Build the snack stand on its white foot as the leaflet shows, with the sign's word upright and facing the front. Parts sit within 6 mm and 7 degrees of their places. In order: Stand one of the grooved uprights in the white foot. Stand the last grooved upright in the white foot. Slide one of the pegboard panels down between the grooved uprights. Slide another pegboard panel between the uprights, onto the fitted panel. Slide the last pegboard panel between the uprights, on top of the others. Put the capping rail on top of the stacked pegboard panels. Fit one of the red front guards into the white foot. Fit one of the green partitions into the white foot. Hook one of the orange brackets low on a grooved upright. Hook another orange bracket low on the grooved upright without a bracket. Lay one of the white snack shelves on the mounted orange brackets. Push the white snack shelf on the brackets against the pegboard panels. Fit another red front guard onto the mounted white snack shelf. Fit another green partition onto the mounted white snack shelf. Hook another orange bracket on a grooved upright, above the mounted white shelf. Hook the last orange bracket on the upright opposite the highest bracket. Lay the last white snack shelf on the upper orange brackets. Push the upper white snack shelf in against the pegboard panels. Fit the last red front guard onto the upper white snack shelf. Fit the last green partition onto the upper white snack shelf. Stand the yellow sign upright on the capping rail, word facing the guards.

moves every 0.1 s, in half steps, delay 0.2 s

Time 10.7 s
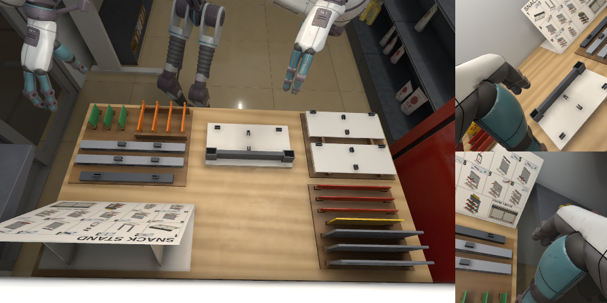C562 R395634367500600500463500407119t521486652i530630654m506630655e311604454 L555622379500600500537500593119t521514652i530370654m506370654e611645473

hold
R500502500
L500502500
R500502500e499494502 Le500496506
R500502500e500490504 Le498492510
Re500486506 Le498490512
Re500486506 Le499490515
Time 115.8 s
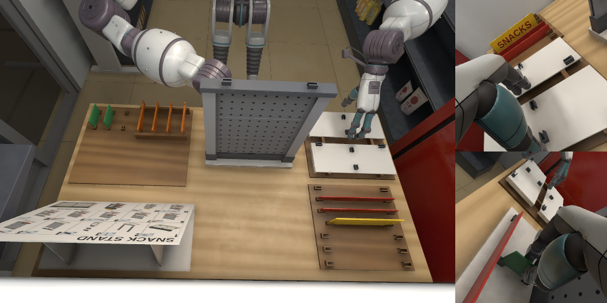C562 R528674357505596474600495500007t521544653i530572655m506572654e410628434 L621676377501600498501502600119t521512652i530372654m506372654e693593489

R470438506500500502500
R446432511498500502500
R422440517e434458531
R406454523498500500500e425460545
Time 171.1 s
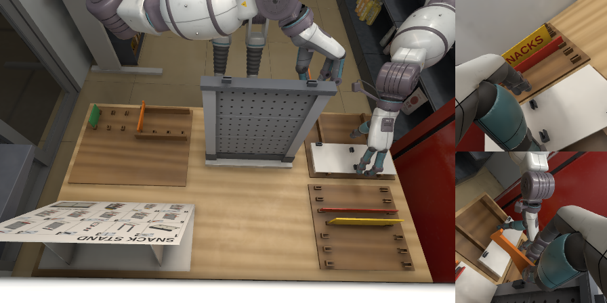C562 R561620355505594466600495502001t522547653i530568655m506569654e433605409 L621676342501600499501501600118t521513652i530377656m506371654e683597463

hold
R500502500
R500504496500502500500
R500506492500504498500
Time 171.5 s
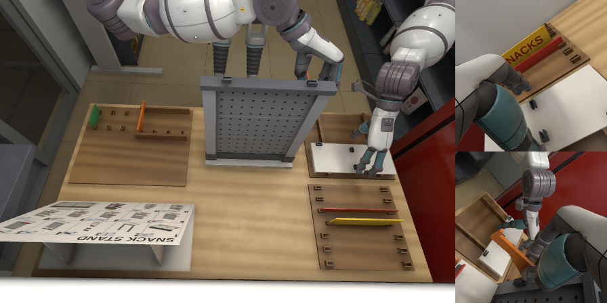C562 R561620355505594466600495502001t522547653i530568655m506569654e433605410 L621676342501600499501501600118t521513652i530377656m506371654e683597463

R502506490
R502508492502502498500
R502508496t503517495m500494497
R500512498
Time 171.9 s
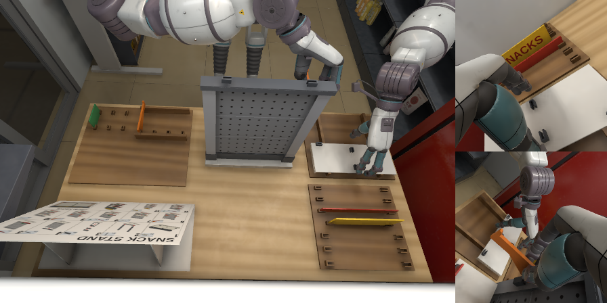C562 R561621354506594466600494500001t522547653i530568655m506569654e433606410 L621676342501600499501501600118t521513652i530377656m506371654e683597463

R500512498
R498512498
R500510498
R500510500
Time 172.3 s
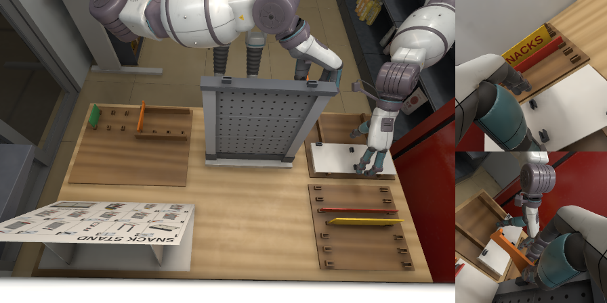C562 R561624353506594466600493500001t522547654i530568655m506569654e433608410 L621676342501600499501501600118t521513652i530377656m506371654e683597463

R500510500
R500512500
R500512500
R500512500
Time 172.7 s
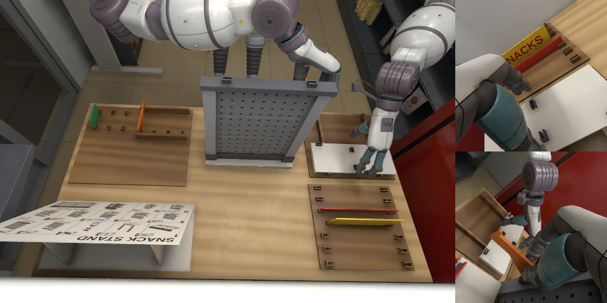C562 R561626353506594466600493500001t522547654i530568655m505569654e433609411 L621676342501600499501501600118t521513652i530377656m506371654e683597463

R500510498
R500512498
R500512500
R500510500
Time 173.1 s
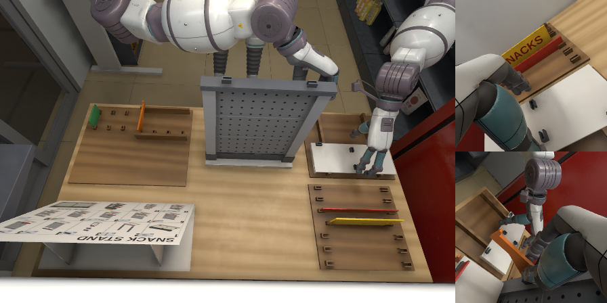C562 R561628353506594466600493500001t522547654i530568655m505569654e433610411 L621676342501600499501501600118t521513652i530377656m506371654e683597463

R500506500
hold
hold
hold
